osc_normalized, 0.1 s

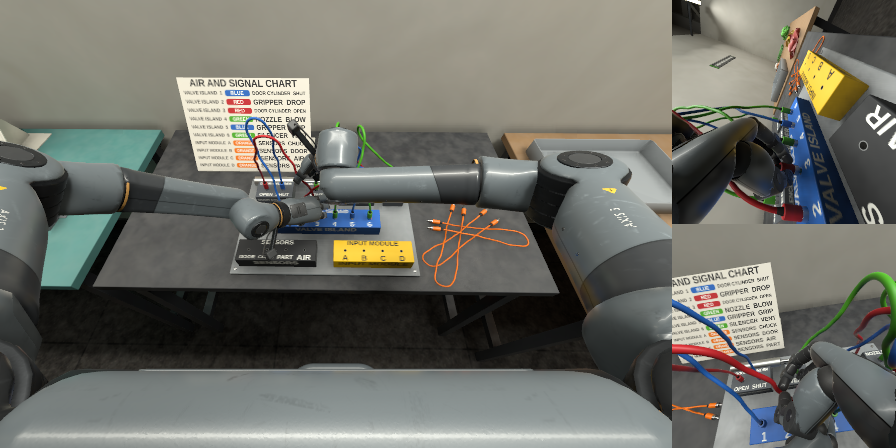R 587 94 206, -2 65 -76, 86 -37 -34, 0, tips 18 36 108, 24 52 110, 6 45 63, -14 43 56. L 556 62 86, 58 -9 -81, -16 96 -23, 6, tips 16 -39 122, 25 -61 125, 6 -62 123, -16 -81 121. Base. Head 0 57. Camera 115 -1 714, 54 0 -84, 0 -100 0

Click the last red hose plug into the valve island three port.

[0.000, 0.000, 0.000, 0.000, 0.000, 0.000, 1.00, 0.000, 0.000, 0.000, 0.000, 0.000, 0.000, 0.000, 0.000, 0.000, 0.000, 0.000, 0.000, -0.004, -0.016, -0.004, 0.051, 0.002, 0.018, 1.00, 0.000, 0.000, 0.000, 0.000, 0.000, 0.000, 0.000, 0.000, 0.000, 0.000, 0.000, 0.000, 0.000, 0.000, 0.000, 0.000, 0.000]
